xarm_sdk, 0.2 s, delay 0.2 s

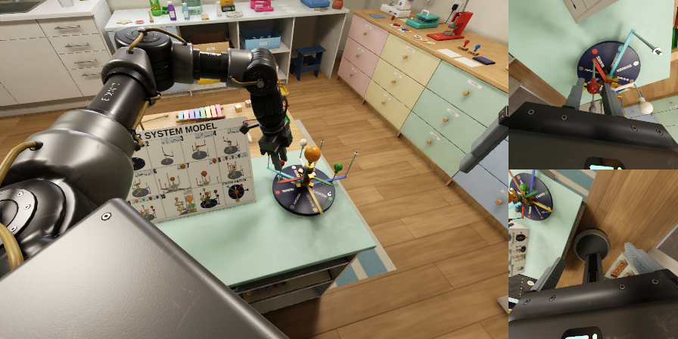R 441 -120 471, 0 0 -100, 0 -100 0, 110. L 555 265 174, 7 -25 -97, 99 14 3, 33. Base. Head 36 48. Camera 114 46 681, 54 39 -74, 59 -81 0
right.set_servo_cartesian([441.3, -120.2, 471.1, 180.0, 0.0, 0.0])
right.set_gripper_position(850)
left.set_servo_cartesian([555.3, 264.9, 174.5, 178.0, 15.0, 97.6])
left.set_gripper_position(255)
base.move(0.0, 0.0, 0.0)
head.move(36.0, 48.0)

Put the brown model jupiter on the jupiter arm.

right.set_servo_cartesian([441.2, -120.2, 471.2, 180.0, 0.0, 0.0])
left.set_servo_cartesian([549.0, 269.1, 201.1, 178.0, 14.9, 97.6])
base.move(0.1, 0.2, 0.0)
